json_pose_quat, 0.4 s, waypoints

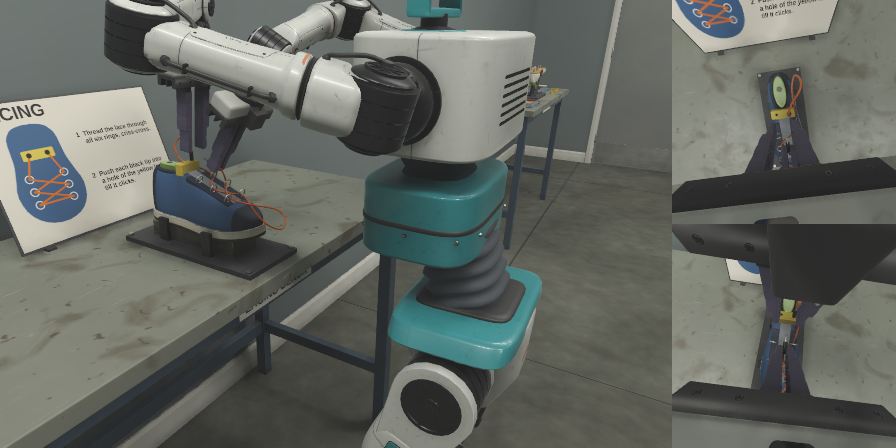R 465 81 1037, 55 -2 -84, -3 -100 0, 7. L 524 82 1070, 13 -1 -99, -2 -100 0, 28. Base. Camera -227 812 1301, 46 -81 -37, -86 -50 1
{"right": {"position": [0.465, 0.081, 1.037], "rotation": [0.005, 0.958, -0.015, 0.286], "gripper": 0.007}, "left": {"position": [0.524, 0.082, 1.070], "rotation": [0.003, 0.998, -0.012, 0.063], "gripper": 0.028}, "base": [0.000, 0.000, 0.000]}

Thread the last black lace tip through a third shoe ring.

{"right": {"position": [0.452, 0.094, 1.031], "rotation": [0.000, 0.989, -0.016, 0.150], "gripper": 0.000}, "left": {"position": [0.534, 0.096, 1.062], "rotation": [0.001, 0.999, -0.012, -0.038]}}
